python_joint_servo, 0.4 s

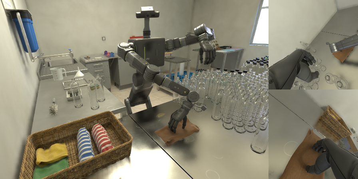R joints 66 -11 -100 25 55 -91 133, 548 -88 17, 0 -1 -100, 4 -100 1, 62, tips 15 8 125, 21 85 126, 4 85 126, -13 86 121, -27 86 110. L joints 113 56 -93 119 81 -73 51, 442 182 393, 0 0 -100, -96 27 0, 30, tips 15 -24 125, 21 -69 125, 4 -69 125, -13 -70 122, -28 -72 110. Torso joints 365. Base. Camera 1111 -640 604, -84 38 -38, 43 90 -4
right.servo_j([1.158, -0.190, -1.752, 0.437, 0.965, -1.594, 2.319])
right.gripper.move(0.062)
right.move_thumb(0.015, 0.008, 0.125)
right.move_index(0.021, 0.085, 0.126)
right.move_middle(0.004, 0.085, 0.126)
right.move_ring(-0.013, 0.086, 0.121)
right.move_little(-0.027, 0.086, 0.110)
left.servo_j([1.971, 0.976, -1.621, 2.077, 1.413, -1.278, 0.883])
left.gripper.move(0.030)
left.move_thumb(0.015, -0.024, 0.125)
left.move_index(0.021, -0.069, 0.125)
left.move_middle(0.004, -0.069, 0.125)
left.move_ring(-0.013, -0.070, 0.122)
left.move_little(-0.028, -0.072, 0.110)
torso.move(0.365)
base.move(0.000, 0.000, 0.000)

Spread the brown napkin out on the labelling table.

right.servo_j([1.148, -0.203, -1.750, 0.408, 0.958, -1.582, 2.310])
right.move_thumb(0.015, 0.009, 0.125)
right.move_little(-0.028, 0.088, 0.109)
left.servo_j([1.970, 0.974, -1.621, 2.074, 1.412, -1.277, 0.883])
left.gripper.move(0.031)
left.move_thumb(0.015, -0.025, 0.125)
left.move_index(0.021, -0.070, 0.125)
left.move_little(-0.027, -0.072, 0.110)
